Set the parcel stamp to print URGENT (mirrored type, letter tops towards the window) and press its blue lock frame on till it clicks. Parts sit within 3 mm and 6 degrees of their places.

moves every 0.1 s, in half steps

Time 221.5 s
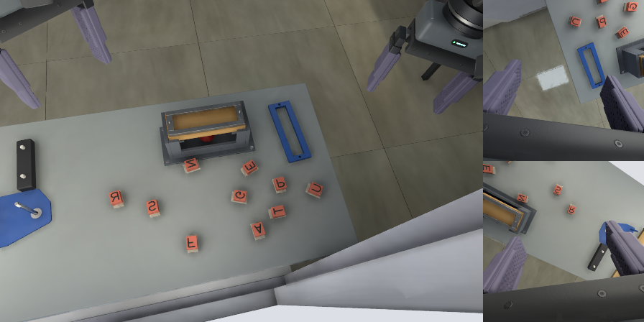C567 R453591315510596474436486424094e390510379 L570605322490599487405494531094e632520376

hold
B503504506
B509514520
B517526538
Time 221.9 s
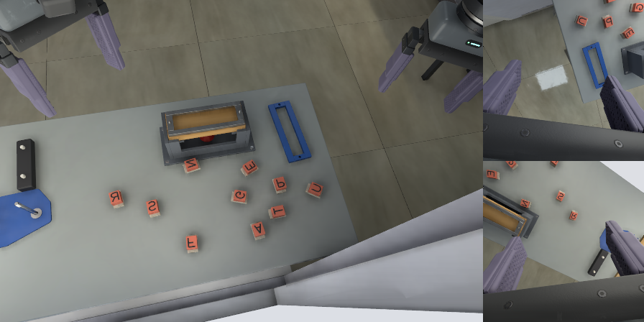C567 R461591311511596474439486422094e394510374 L578606323490599486404494527094e636520377

B524536552
B527542559
B527542559
B523536551
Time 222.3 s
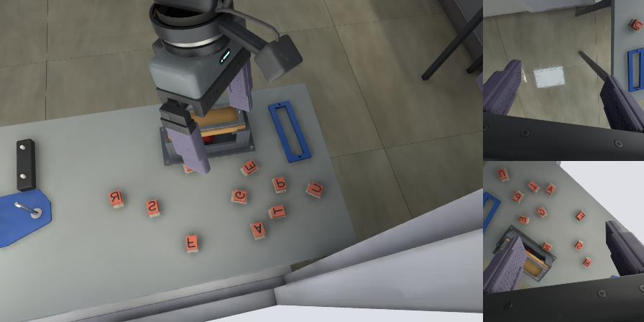C567 R506591295516596477454487412094e427510347 L619605327493599485401494510094e665520391

B517525537
B508512519
hold
hold
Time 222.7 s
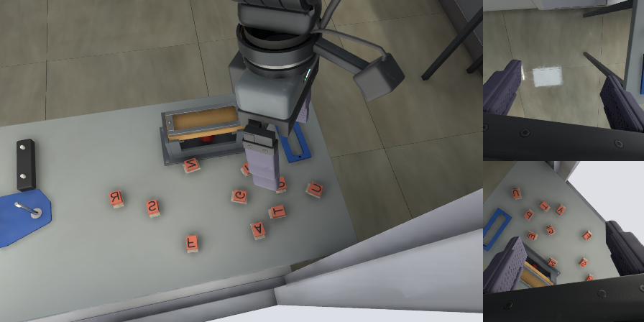C567 R519591292517596478459486410094e442510337 L630605330493599484400494505094e676520398

hold
hold
hold
hold
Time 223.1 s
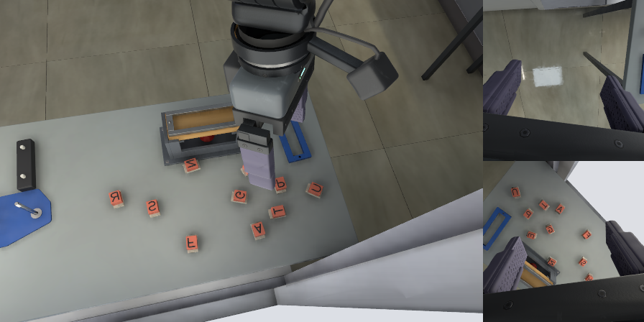C567 R518591293517596478458486410094e441510337 L629605330493599484400494505094e676520398

R509518505500510498460
R519538510500522496460
R529550513500530496460
R531556514500536496500
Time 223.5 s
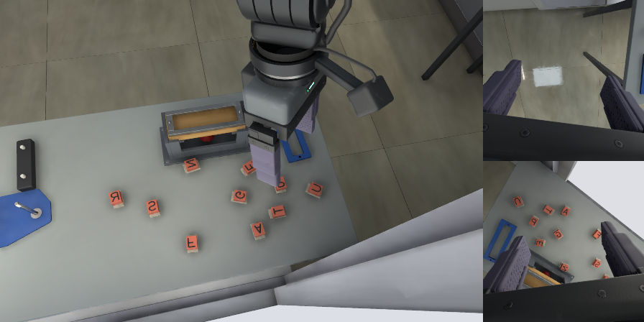C567 R522598294515596476446488417084e444514335 L629605330494599484400494505094e676520398

R532558516499536494460
R530560516499536494500
R530560516499536494500
R532560516499536494500
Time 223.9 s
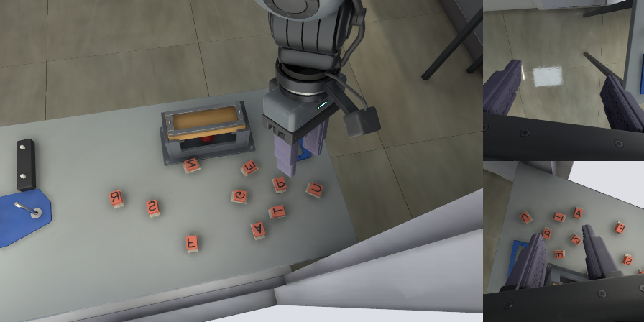C567 R530613298512595471422491438044e451521330 L629605330494599484400494505094e676520398

R530560516498536496500
R530558516498536496500
R530560516497536496500
R530560516497536496500e546542487
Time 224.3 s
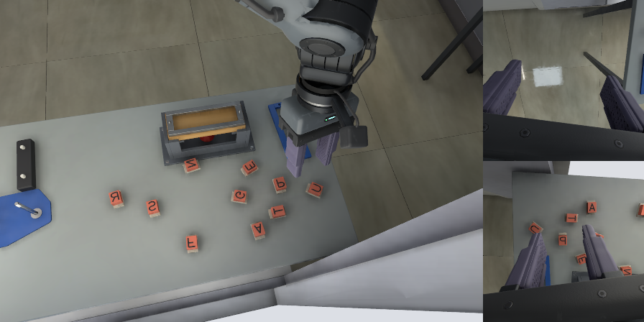C567 R536626302506594467408493462044e461531327 L629605330494599484400494505094e676520398

R530560516497536496500e552542490
R531558514497536496500e553546494
R530560516497536496500e553548498
R528560517497536496500
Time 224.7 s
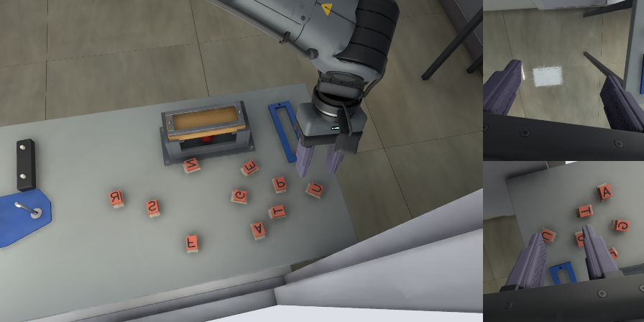C567 R543640305500593464401495489044e473541326 L629605330494599484400494505094e676520398

R528560515494536497500
R528560515494536497500
R528560515496536498500
R528562515496536498500
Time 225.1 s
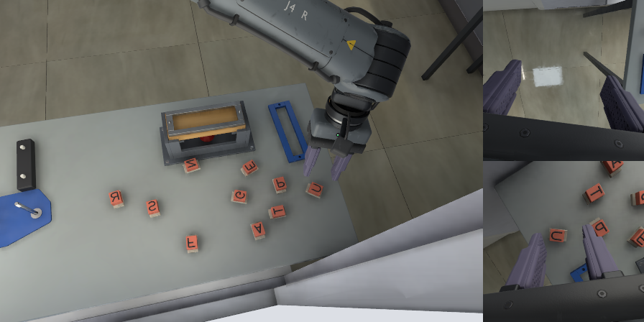C567 R549653308491592462402497517044e485552329 L629605330494599484400494505094e676520398

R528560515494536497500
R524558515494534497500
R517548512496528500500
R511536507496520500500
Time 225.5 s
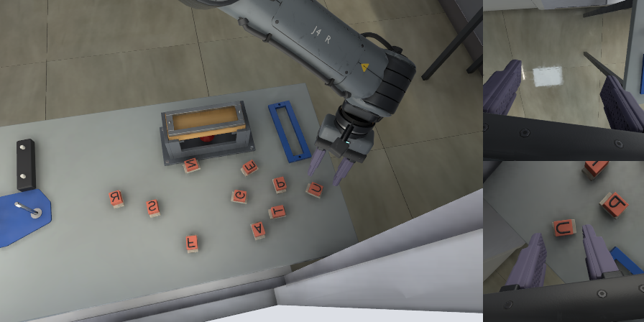C567 R554665311483591462408499540044e497562335 L629605330494599484400494505094e676520398

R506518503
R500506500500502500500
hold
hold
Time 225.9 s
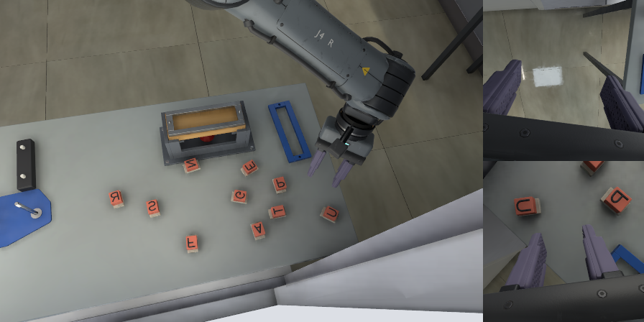C567 R554666311482591462409500542044e499563336 L629605330494599484400494505094e676520398

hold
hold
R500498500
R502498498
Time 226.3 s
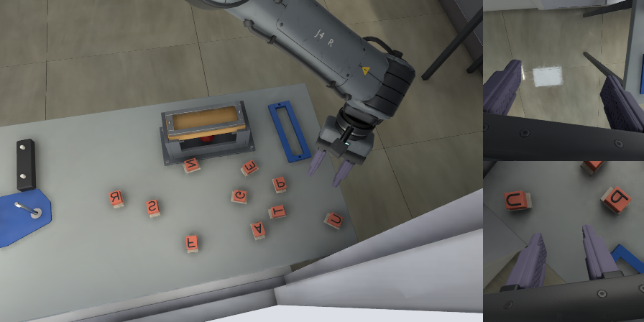C567 R554666312482591462409500542044e499563336 L629605330494599484400494505094e676520398

R508494485498502500500
R516488468498504500500
R526488451498506500500
R528492447500506502500
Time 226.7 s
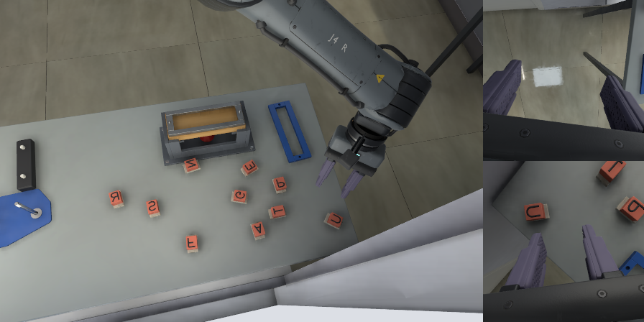C567 R558664304481590462411500545044e503563335 L629605330494599484400494505094e676520398

R521502458500504502500
R513512473498502500500
R505512489498502500500
hold
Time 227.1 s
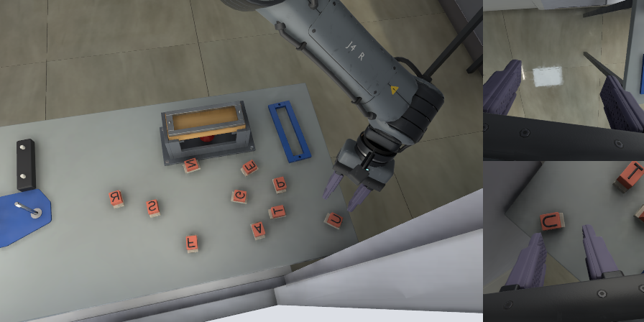C567 R561666299479590462412500547044e509562335 L629605330494599484400494505094e676520398

hold
hold
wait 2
R498500500
hold
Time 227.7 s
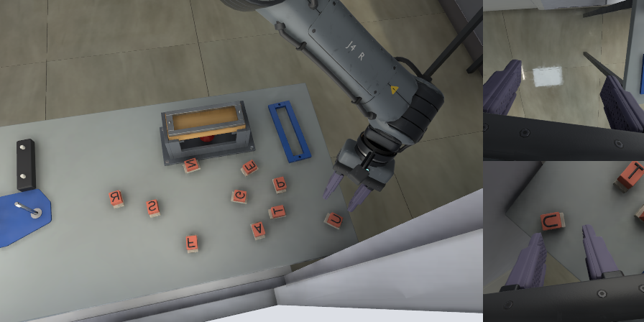C567 R561666299479590461412500547044e509562335 L629605330494599484400494505094e676520398

hold
hold
R504508484
R508518469498500502500
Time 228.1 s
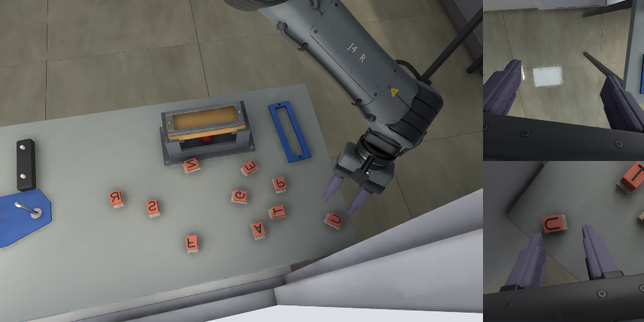C567 R561667296479590461412500547044e510562335 L629605330493599484400494505094e676520398

R506528464
R501534472
R495532477498500500500
R494526483
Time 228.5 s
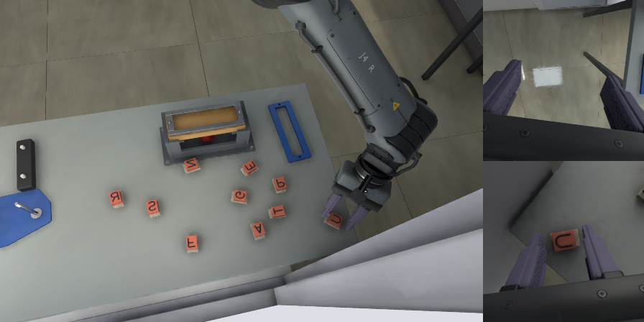C567 R561674290479589460412500547044e518563337 L629605330494599484400494505094e676520398

R495516493
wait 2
R500500500500500500460
R500500500500500500460
R502500500500500500460
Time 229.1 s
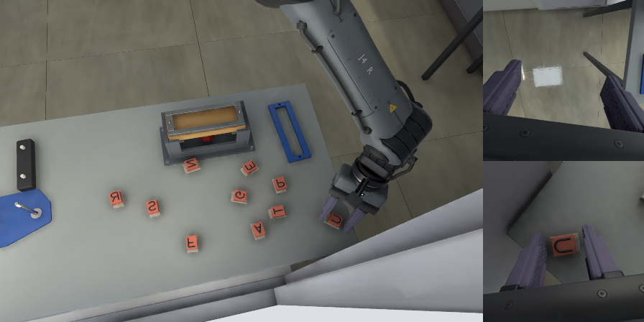C567 R561675290479589460412500547044e519563338 L629605330494599484400494505094e676520398

hold
R500500500
R500500500500500500470
hold
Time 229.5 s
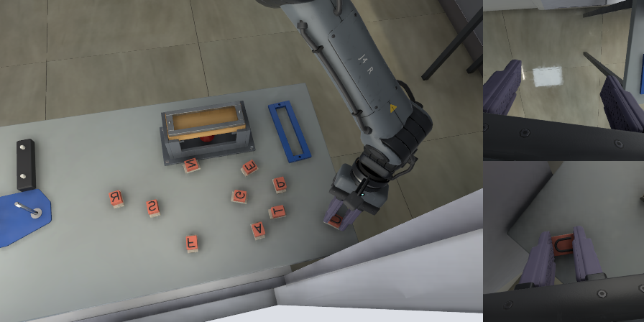C567 R561676290479589460412500547025e519563338 L629605330493599484400494505094e676520398

hold
R500498502
R503482506502498498500
R507464513502494496500
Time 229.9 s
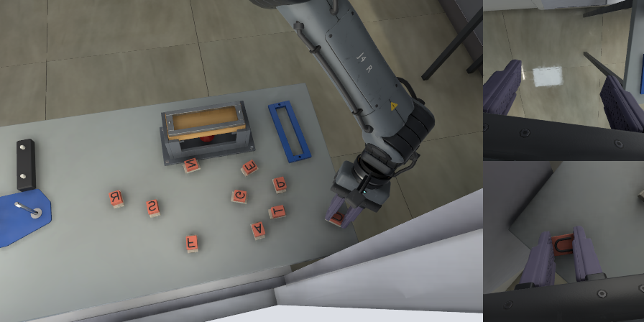C567 R562673291480590460411501546025e518563337 L629605330494599484400494505094e676520398

R501460510505484493500
R493468511507472489500
R478474514507466489500
R469480521507464489500
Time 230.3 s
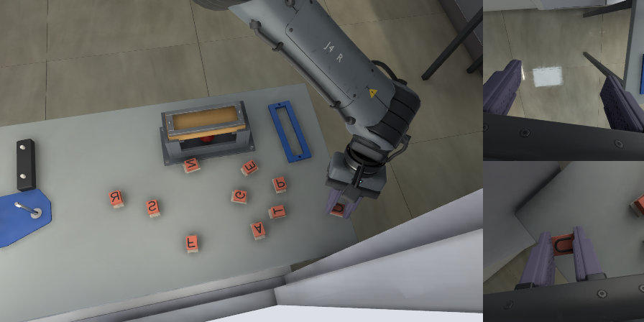C567 R559666294495592462404506526025e502558331 L629605330493599484400494505094e676520398

R465482524505464489500
R461482524501464492500
R457482525498462496500
R455482527496462498500
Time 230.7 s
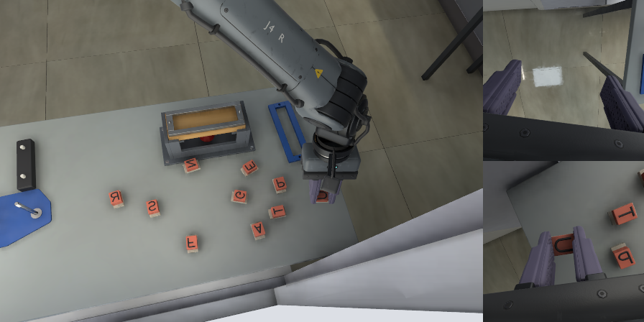C567 R550662299510592463401510498025e484550327 L629605330493599484400494505094e676520398

R453480527496464502500
R451480526493464505500e448460496
R451480526491466511500
R447482526490468513500
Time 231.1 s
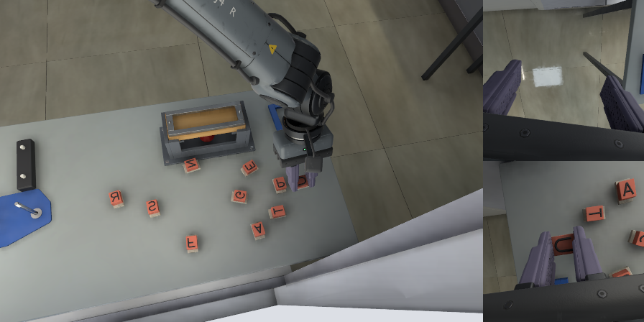C567 R539657305515591461404504472025e472541327 L629605330493599484400494505094e676520398

R446482528492468517500
R445482526494468519500
R447482526496468520500
R446482528496468520500
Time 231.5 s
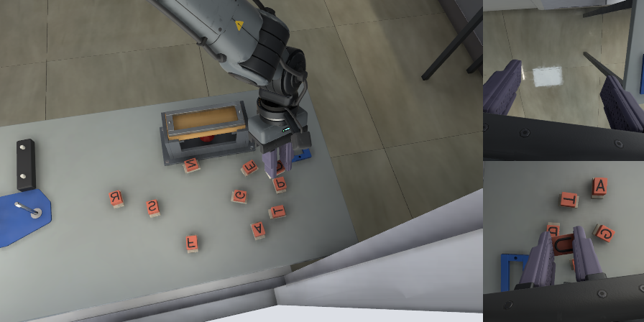C567 R528654310512591461413491452025e463535328 L629605330493599484400494505094e676520398

R446482528496468520500
R446482528496470520500
R447482526497470522500e462480518
R448484528499468522500e459484523
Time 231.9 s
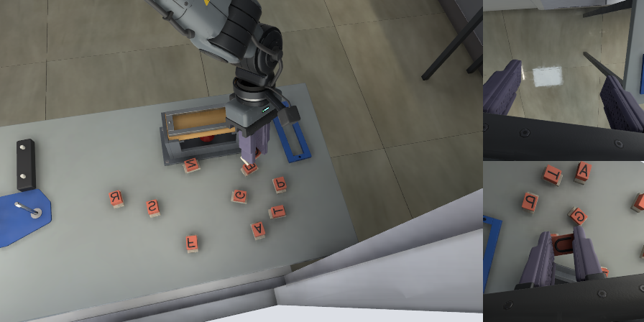C567 R515649317507592460432475431025e455530330 L629605330493599484400494505094e676520398

R448486528502468518500e454486531
R448484528504468517500e452478531
R448484528507466513500
R452486529511466509500
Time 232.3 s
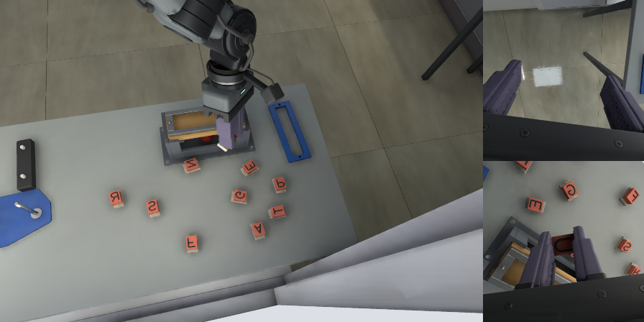C567 R504646323506594465455472415025e445525337 L629605330493599484400494505094e676520398

R454488529513464506500e453470541
R458490529514464502500
R460490528515466496500
R465490524515468492500
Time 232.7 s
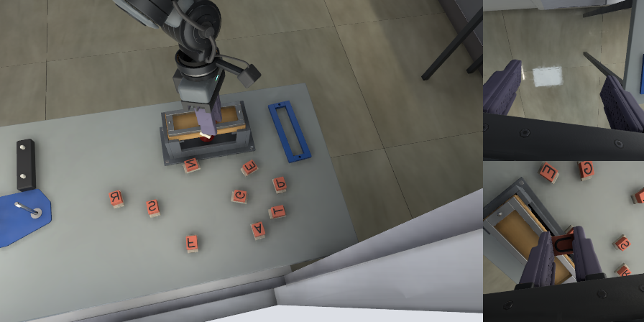C567 R495643329514597478479481404025e435518345 L629605330493599484400494505094e676520398

R465490524516468488500
R469492524514468486500
R471492523514470484500
R473494523515472480500
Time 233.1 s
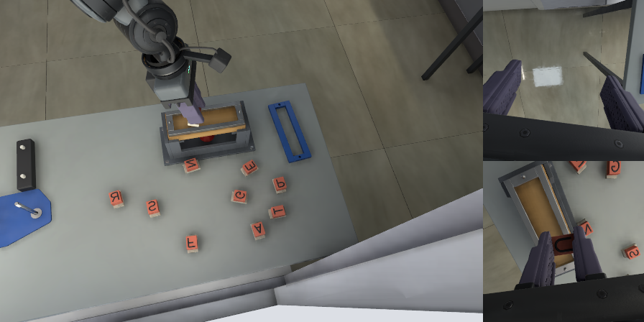C567 R488641335528596494501493400025e429512353 L629605330493599484400494505094e676520398

R475496521513472477500
R478498519513474477500
R484502514510480481500
R489506509506486485500
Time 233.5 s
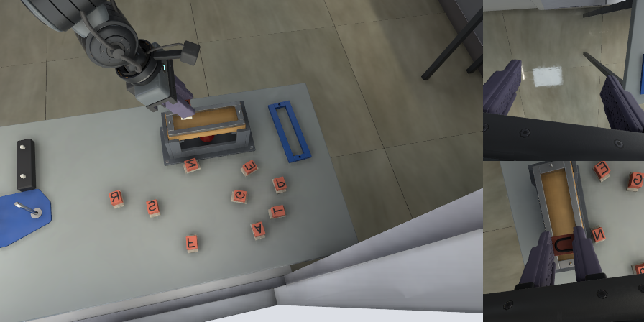C567 R484641338543590507518500402025e427511356 L629605330493599484400494505094e676520398

R495506505503492492500
hold
R502500500
hold
R498502500
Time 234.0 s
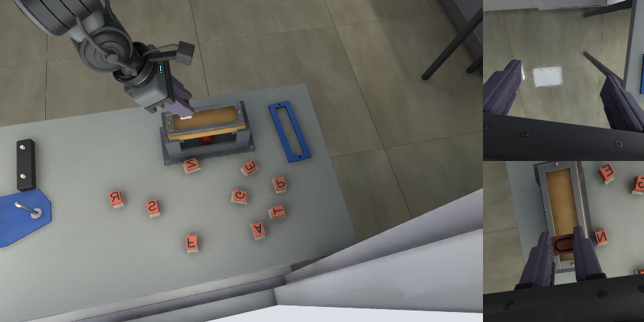C567 R483642339544589509520500402025e428511355 L629605330494599484400494505094e676520398

R487512494
R477522491
R481526492
R488528497
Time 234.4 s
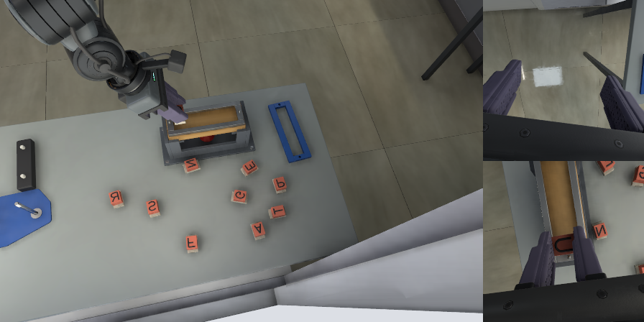C567 R480646337545589509520500402025e429513353 L629605330494599484400494505094e676520398

R496526500
R500522500
R498520500
R498518500
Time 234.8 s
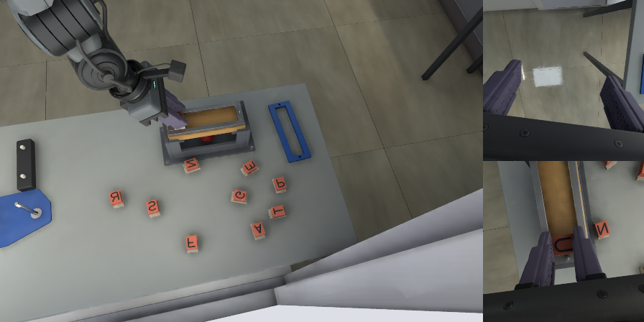C567 R479651337544589509520500402025e432517350 L629605330494599484400494505094e676520398

hold
hold
hold
R500504500500500500515
hold
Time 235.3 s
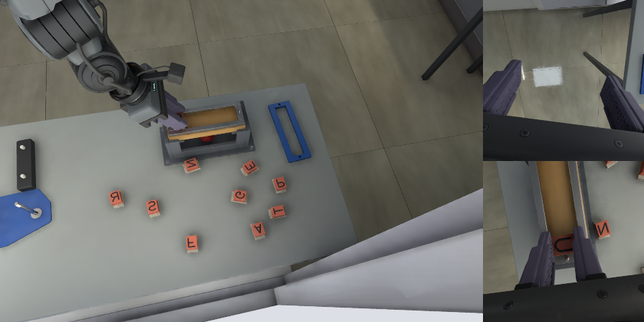C567 R479652337545589509520500402025e432517350 L629605330493599484400494505094e676520398

hold
hold
hold
hold
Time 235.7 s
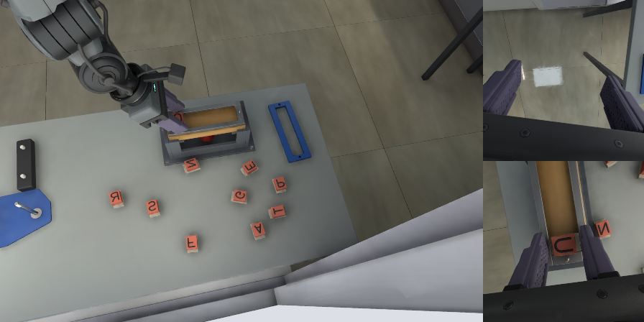C567 R479652337545589509520500402040e432517350 L629605330494599484400494505094e676520398

R496488500500500500504
R492466499
R490460497499508506500
R491474495496518518500
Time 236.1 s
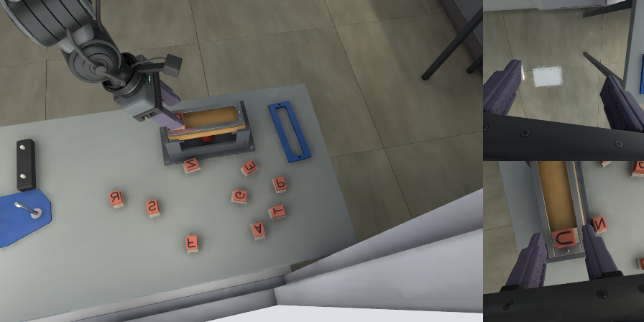C567 R478647337543590508518500402044e429513354 L629605330493599484400494505094e676520398

R495486495495524524500
R495488495495526524500
R489492491493528523500
R488496486491528521500
